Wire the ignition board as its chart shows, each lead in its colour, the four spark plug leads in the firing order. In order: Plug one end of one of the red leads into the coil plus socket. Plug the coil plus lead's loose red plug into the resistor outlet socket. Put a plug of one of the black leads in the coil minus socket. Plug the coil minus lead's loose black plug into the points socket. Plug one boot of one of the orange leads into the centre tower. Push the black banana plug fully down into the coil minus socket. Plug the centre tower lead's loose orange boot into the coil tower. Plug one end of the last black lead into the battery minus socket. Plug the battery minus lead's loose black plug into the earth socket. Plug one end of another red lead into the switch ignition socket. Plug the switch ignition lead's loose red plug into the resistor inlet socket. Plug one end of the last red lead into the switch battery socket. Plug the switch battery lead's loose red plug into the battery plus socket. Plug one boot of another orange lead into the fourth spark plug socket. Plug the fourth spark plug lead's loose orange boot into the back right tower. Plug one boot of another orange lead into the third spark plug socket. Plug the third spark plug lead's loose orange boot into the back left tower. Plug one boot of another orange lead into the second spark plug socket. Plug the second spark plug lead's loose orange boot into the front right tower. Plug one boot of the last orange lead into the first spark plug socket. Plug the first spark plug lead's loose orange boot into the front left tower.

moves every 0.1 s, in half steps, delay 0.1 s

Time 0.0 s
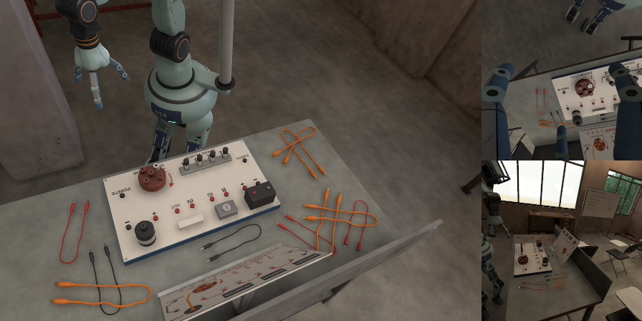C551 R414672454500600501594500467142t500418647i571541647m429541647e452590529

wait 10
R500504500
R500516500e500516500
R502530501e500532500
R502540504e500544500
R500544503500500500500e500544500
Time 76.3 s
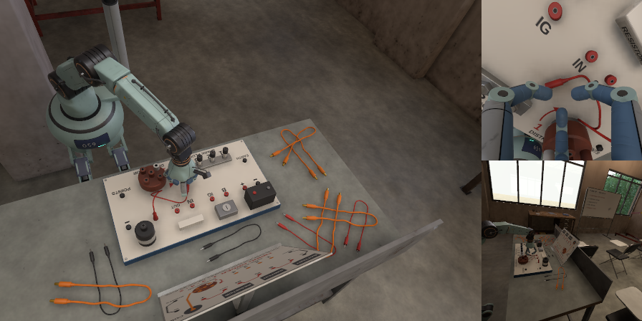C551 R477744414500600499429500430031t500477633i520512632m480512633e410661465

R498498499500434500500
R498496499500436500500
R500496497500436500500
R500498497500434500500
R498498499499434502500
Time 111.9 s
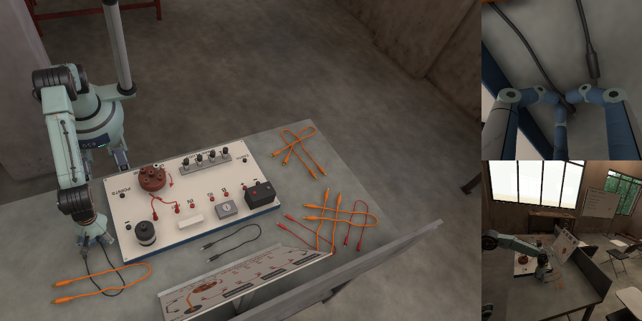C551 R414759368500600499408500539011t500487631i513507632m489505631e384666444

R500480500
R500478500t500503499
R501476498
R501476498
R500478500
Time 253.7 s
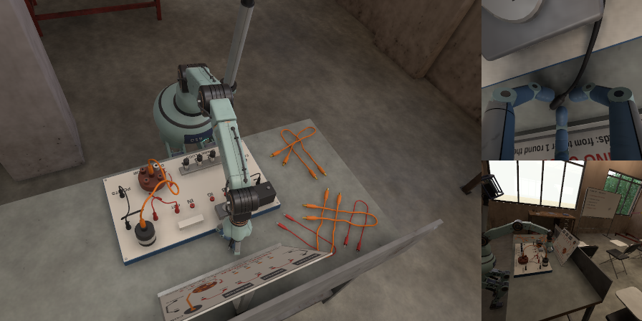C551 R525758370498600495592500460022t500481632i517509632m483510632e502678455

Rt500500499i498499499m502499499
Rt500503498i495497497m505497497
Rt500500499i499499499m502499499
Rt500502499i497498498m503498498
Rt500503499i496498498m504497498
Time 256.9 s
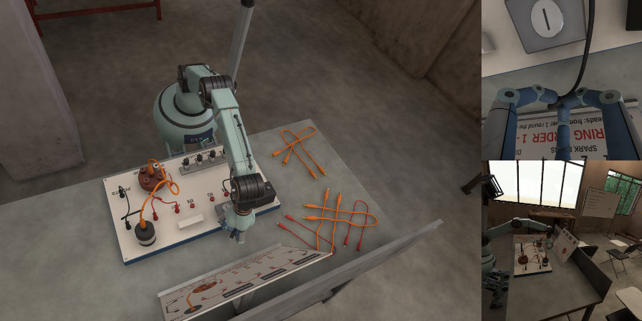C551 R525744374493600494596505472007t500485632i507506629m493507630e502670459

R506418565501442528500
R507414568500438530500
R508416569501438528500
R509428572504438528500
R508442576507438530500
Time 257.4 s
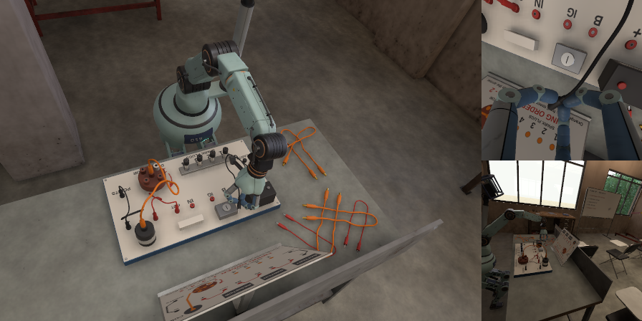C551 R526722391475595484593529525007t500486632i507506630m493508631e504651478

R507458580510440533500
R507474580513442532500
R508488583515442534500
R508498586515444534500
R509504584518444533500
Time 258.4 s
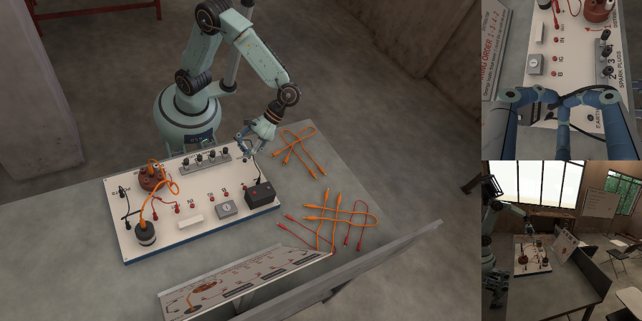C551 R528716434449577461490539591007t500486632i507507630m493508631e497633506

R504556548523452542500
R505556546520452543500t500509495i494494495m507493494
R504554541518456539500
R502552537518462536500
R502544527515472526500
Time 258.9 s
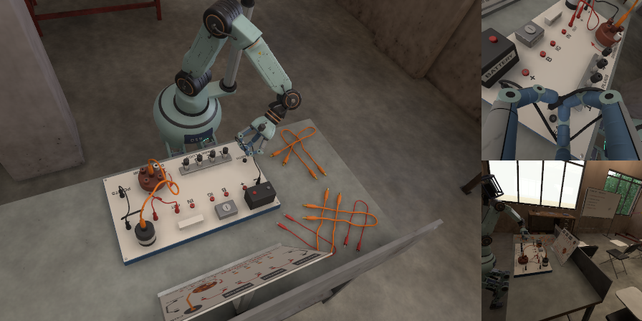C551 R529730446442564450439507579007t500486632i507507630m494508631e504636506

R501538518510480517500
R500526510506488509500
R501516506
hold
R500502500500500500500
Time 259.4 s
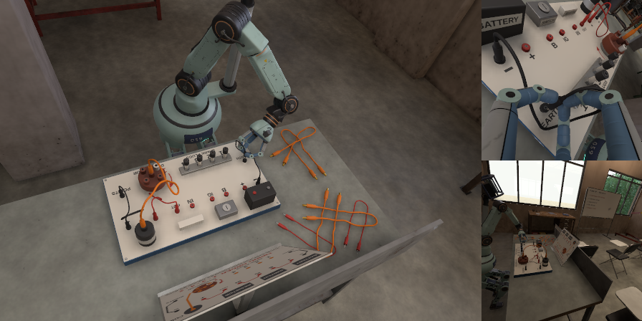C551 R530738451441559445427490567007t500486632i507507630m494508631e511638505

hold
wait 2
R500502497
R500504497498500499500
R500508497
R501510498498500499500
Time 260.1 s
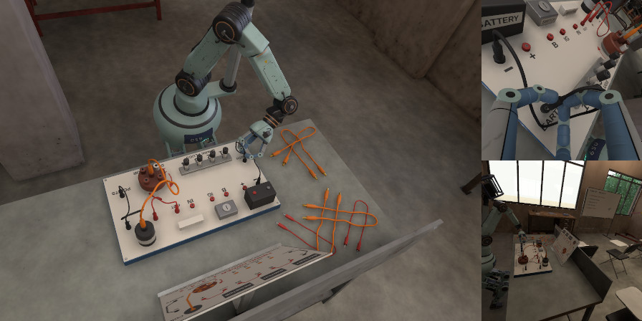C551 R530739450441559444427491567007t500486632i507507630m494508631e511639504

R498508499
R494508501
R496508502
R499506502
R500504500
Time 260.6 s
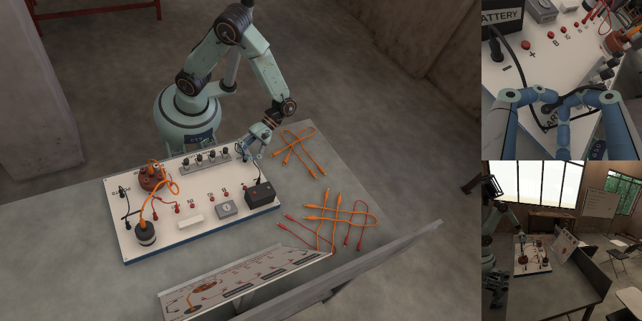C551 R529741450442559444427492568006t500486632i507507630m494508631e512639504

hold
hold
R504502505
R508502509t500508496i495494497m504493496
R511502508t500507496i495495497m504494496
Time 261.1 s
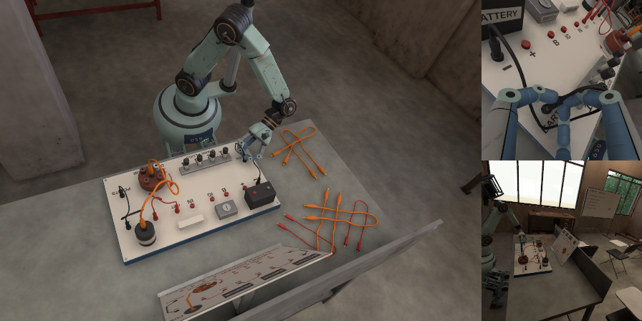C551 R529742450442559444427492568006t500486632i507507630m494508631e512639504

R510502507i496495497m503494496
Rt500507496i496495497m503494496
hold
R502502501t500507497m502494497
hold
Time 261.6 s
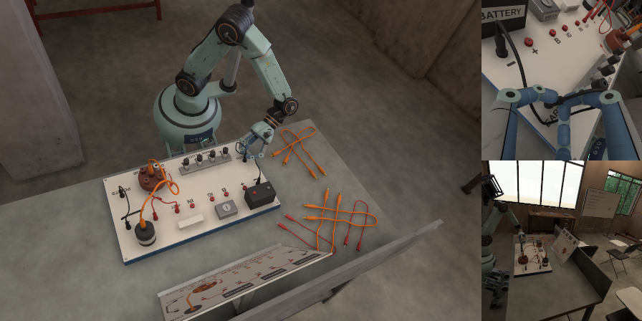C551 R531742452442559444427492568007t500486633i507507630m494508631e513640504

Rt500508495i495494496m504493495
R502504501t500513492i489491491m510490490
R503506500t500516489i485489487m514487486
R503508500
R500510500
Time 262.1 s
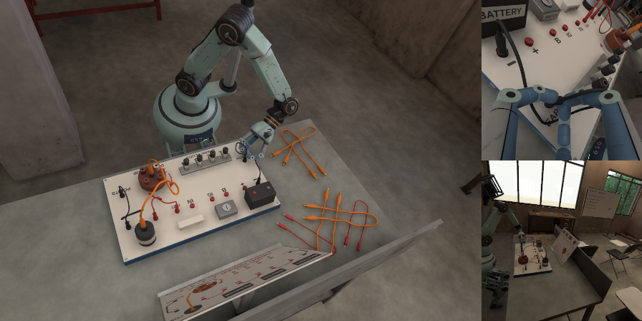C551 R531742452442558444427492568006t500486633i507506630m495508631e513640504

R500510500t500516489m513487486
R500510503
R500512503
R500516500
R500518500
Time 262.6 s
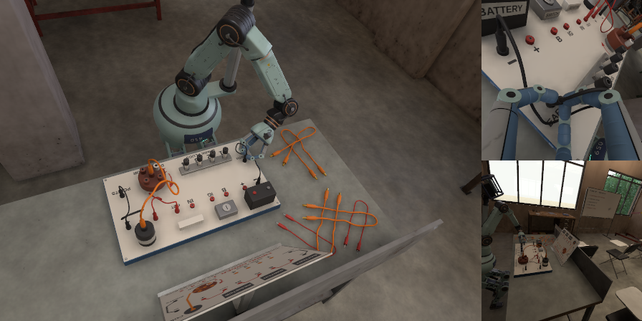C551 R531743452442558443427492568006t500486633i508506630m496508631e514641504

R500516500
hold
hold
Rt500515490i485490488m512490487
R499508502t500508495i494495495m503495495
R499502502t500499499i504501501m493501501
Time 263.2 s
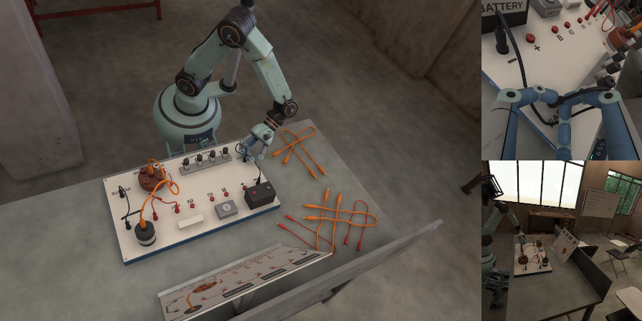C551 R531744452442559443427493568006t500486633i508506630m496508631e515641503

R500498500t500496500i508503502m489503502
R500498500t500493500i512505503m488504502
R500498500i510504502m490501501
R500498500t500495500i509504501m493501500
R500498500i507503501m494500501
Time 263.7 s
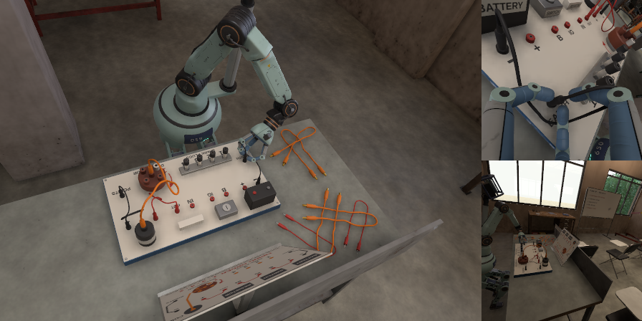C551 R531744452442559444427492568024t500479633i518510632m484510632e515641503

Ri506503501m495501501
R500496503t500498500i506503501m494501502
R505492506m494501502
R512486511t500498500i506503501m493502502
R520480520m493502501
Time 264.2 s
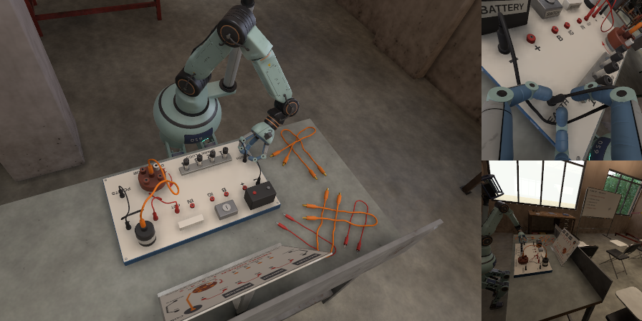C551 R532743453442559444427492568030t500476632i520511632m480511632e515641504

R527476528m497501501
R535474536t500501500m500501500
R543478542i499499500m502500500
R546482545t500501500i497498499m503500499
R543484542i496498499
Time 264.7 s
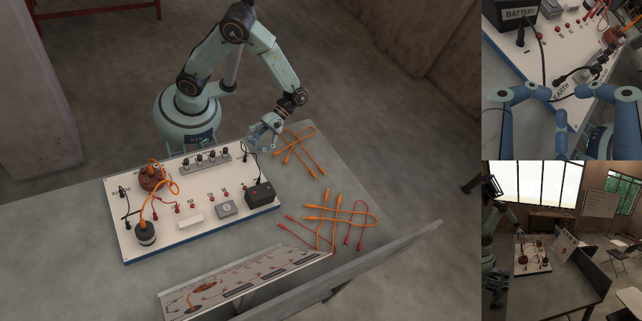C551 R542737462442559444427492567035t500476632i524513633m477513633e516640507

R533486532
R523490522
R513496510
hold
hold
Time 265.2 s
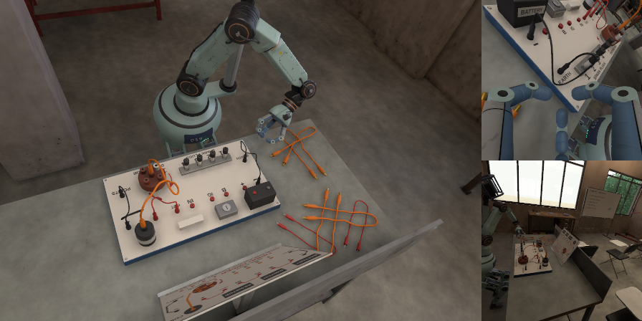C551 R548734468442559444427492567032t500476632i521512632m479513632e519641510

hold
R500498497496506495500
R502494494493512490500t500499500
R502490487488520483500t500502499i496498498m504497498
R503486482485528476500t500499500i499500500m500499500
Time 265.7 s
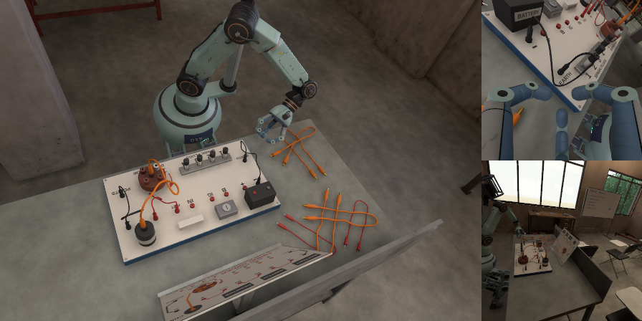C551 R549733467441560445431499572032t500476632i521512632m479512632e519641510

R504484478480538470500t500504498i494497497m506496497
R506484472476546465500t500499501i501500501m500500501
R508486469472548464500t500500501m499501501
R507490468472550467500
R508494466474552468500i501501501
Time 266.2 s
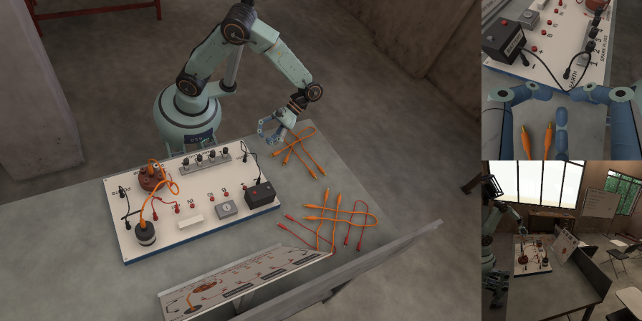C551 R550729461441567455469532589028t500477632i519511632m481511632e517640507

R509498464473552470500
R508500463472552471500
R508500463472554471500
R509498462472554471500
R508498463473554472500
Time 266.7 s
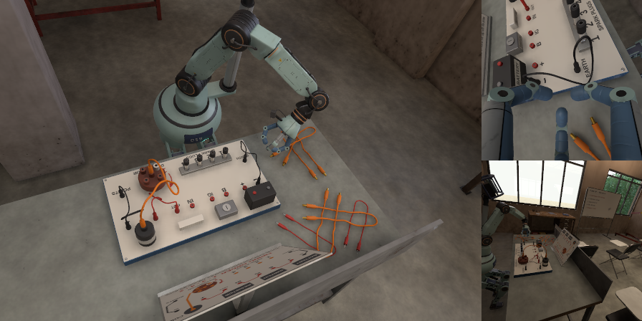C551 R553729451441574467527556578030t500477633i519511633m480511632e518643502

R508500463472554474500
R509500462472556474500
R508500463474554475500
R508500463472556477500
R508498463474556478500
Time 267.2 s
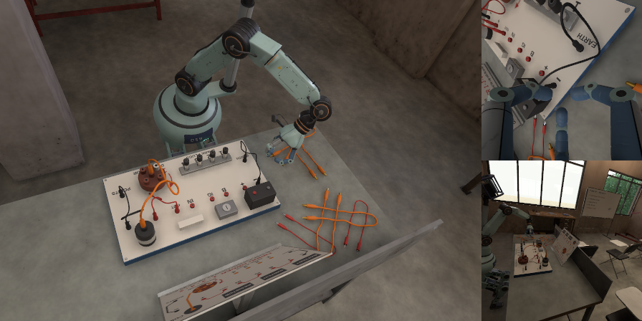C551 R555729441445581477573559535030t500477633i519511633m480511632e520646496

R507498460474558478500
R507500460474558478500
R509500462473558480500
R509500462474558481500
R508500463476558479500
